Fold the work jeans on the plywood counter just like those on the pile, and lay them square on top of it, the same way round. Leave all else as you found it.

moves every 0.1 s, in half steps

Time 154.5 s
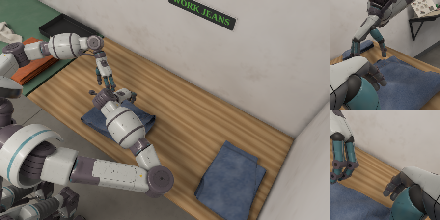C554 R451801476502599511564490576078t521509653i530607655m506607654e499776357 L419806511493597476435514575078t521491653i530393654m506393655e299770534

hold
hold
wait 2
L499500502
R500500503 B500501499
L500500503 B499501498
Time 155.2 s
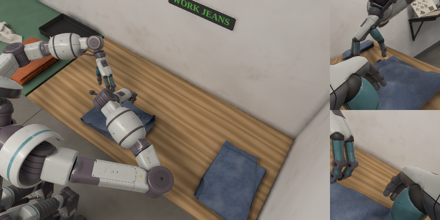C554 R451801476502599511564490576078t521509653i530607655m506607654e498776357 L419806511493597476435514575078t521491653i530393654m506393655e299770534

R501500506 B499502497
R501498506 L499500504500498500500 B499502497
R501498506500498500500 B499503497
R501500506 L498502506 B498503496
R501500508500498500500 L498500506500498500500 B498503495
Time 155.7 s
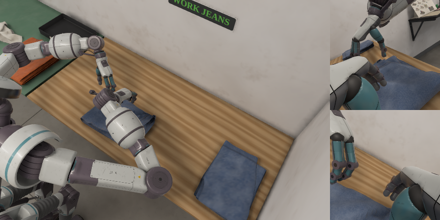C554 R451801476502599511564490576078t521509653i530607655m506607654e497776356 L419806512493597476436514575078t521491653i530393654m506393655e299770535

R501500508 L498500506 B498504495
R501500508500498500500 L498500506500498500500 B498504494
R499500512500496500500e503496502 L497500508500498500500 B498505493
R501500513 L498500509500496500500 B497505493
R503500512500498500500 L498500509 B497506493
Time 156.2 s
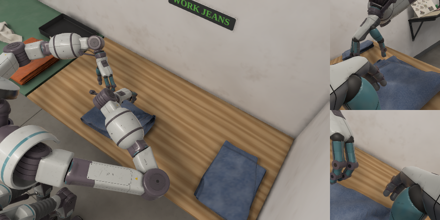C554 R451800476502599511564490576078t521509653i530607655m506607654e494776354 L419806511493597476435514575078t521491653i530393654m506393655e299770535

R502502511500496500500 L497500508500496500500 B497506492
R502500514 L497500510 B497506491
R503500517500496500500 L496500512500496500500 B496507491
R503500517500496500500 L496500512500496500500e490492503 B496507491
R501500516501496498500 L496500512500496500500 B496508490
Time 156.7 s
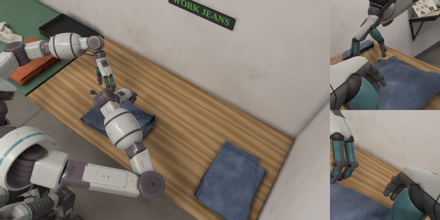C554 R451801476502599511564490576078t521509653i530607655m506607654e489777352 L419806511493597475435514575078t521491653i530393654m506393655e299770537

R503500517501496498500 L498500513501496498500 B496508489
R503500520500496500500 L498500513501496498500 B496508488
R503500520502496501500 L497500515500496500500 B496508488
R503500520502494501500 L497500515500494500500 B495509488
R503500520500494500500 L497500515500494500500 B495510487
